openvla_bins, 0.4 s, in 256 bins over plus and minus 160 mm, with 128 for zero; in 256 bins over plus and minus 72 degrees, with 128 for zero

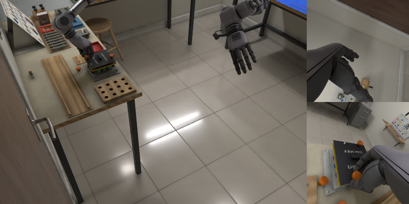R -374 -262 1570, 2 72 69, 98 13 -16, 21, tips 14 27 125, 22 63 126, 5 64 125, -11 40 66, -27 38 60. L 348 -135 1093, 41 90 17, 33 -32 89, 96, tips 15 12 123, 26 -105 124, 5 -106 125, -16 -106 122, -40 -102 103. Base. Camera 1778, -2 -73 -69

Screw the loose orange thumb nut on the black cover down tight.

129 128 129 130 189 186 12 129 131 128 128 127 128 128 127 127 128 128 124 128 128 126 128 128 128 128 128 128 255 128 128 128 128 128 128 128 128 128 128 128 128 128 128 128 128 128 128
